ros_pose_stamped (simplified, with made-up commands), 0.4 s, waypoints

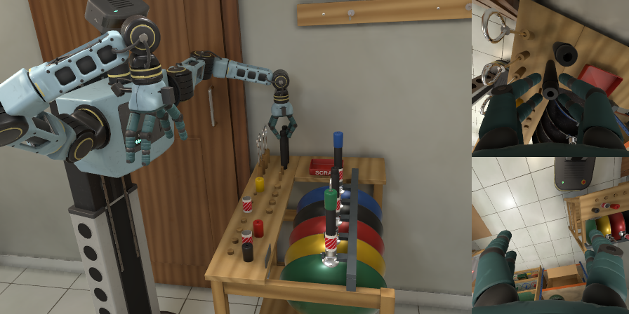R 369 -271 494, 0 0 -100, 0 100 0, 112, tips 19 -66 131, 19 66 131, -19 66 131, -19 -66 131. L 249 648 154, 0 -1 -100, 83 56 0, 24, tips 19 20 131, 19 -21 131, -19 -20 131, -19 21 131. Base. Camera 946 -973 847, -45 80 -40, 88 46 -8
right_pose: {position: {x: 0.3693, y: -0.2710, z: 0.4937}, orientation: {x: 0.000, y: -1.000, z: 0.000, w: 0.001}}
right_gripper: {position: 0.1117}
right_thumb: {thumb_x: 0.0186, thumb_y: -0.0659, thumb_z: 0.1311}
right_index: {index_x: 0.0186, index_y: 0.0657, index_z: 0.1312}
right_middle: {middle_x: -0.0186, middle_y: 0.0657, middle_z: 0.1312}
right_ring: {ring_x: -0.0186, ring_y: -0.0657, ring_z: 0.1312}
left_pose: {position: {x: 0.2493, y: 0.6484, z: 0.1544}, orientation: {x: 0.472, y: 0.882, z: -0.003, w: 0.001}}
left_gripper: {position: 0.0243}
left_thumb: {thumb_x: 0.0186, thumb_y: 0.0196, thumb_z: 0.1311}
left_index: {index_x: 0.0186, index_y: -0.0210, index_z: 0.1310}
left_middle: {middle_x: -0.0186, middle_y: -0.0205, middle_z: 0.1309}
left_ring: {ring_x: -0.0186, ring_y: 0.0207, ring_z: 0.1309}
base: {forward: 0.0000, left: 0.0000, turn_left: 0.000}

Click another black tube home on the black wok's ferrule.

right_pose: {position: {x: 0.3694, y: -0.2712, z: 0.4934}, orientation: {x: 0.000, y: -1.000, z: 0.000, w: 0.001}}
right_thumb: {thumb_x: 0.0186, thumb_y: -0.0658, thumb_z: 0.1312}
left_pose: {position: {x: 0.2482, y: 0.6491, z: 0.0980}, orientation: {x: 0.467, y: 0.884, z: -0.001, w: 0.002}}
left_gripper: {position: 0.0093}
left_thumb: {thumb_x: 0.0185, thumb_y: 0.0114, thumb_z: 0.1311}
left_index: {index_x: 0.0186, index_y: -0.0131, index_z: 0.1310}
left_middle: {middle_x: -0.0186, middle_y: -0.0138, middle_z: 0.1309}
left_ring: {ring_x: -0.0186, ring_y: 0.0129, ring_z: 0.1309}
base: {forward: 0.0001, left: -0.0001, turn_left: 0.000}
